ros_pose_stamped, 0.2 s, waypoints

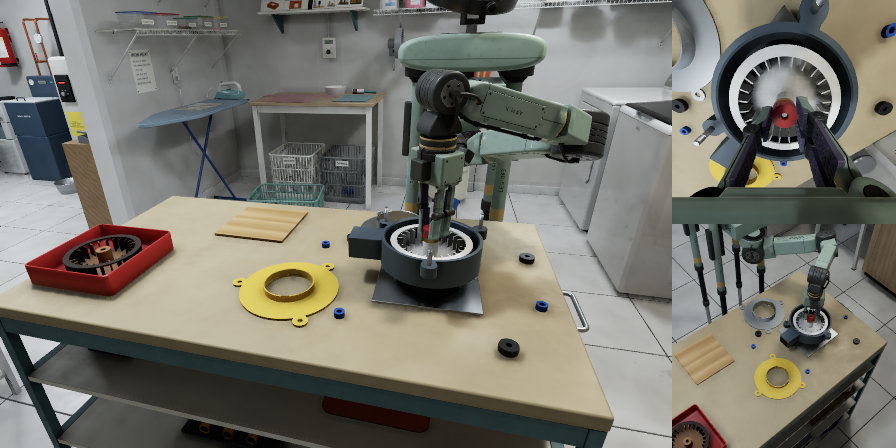R 698 -50 125, 0 0 -100, 69 72 0, 29. Base. Camera 1412 -30 456, -87 -26 -42, -27 96 -3
pose: {position: {x: 0.6976, y: -0.0498, z: 0.1254}, orientation: {x: 0.372, y: 0.928, z: 0.001, w: 0.000}}
gripper: {position: 0.0290}
base: {forward: 0.0000, left: 0.0000, turn_left: 0.000}

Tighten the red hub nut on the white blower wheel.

pose: {position: {x: 0.6985, y: -0.0499, z: 0.1254}, orientation: {x: 0.376, y: 0.927, z: 0.001, w: 0.000}}
gripper: {position: 0.0452}
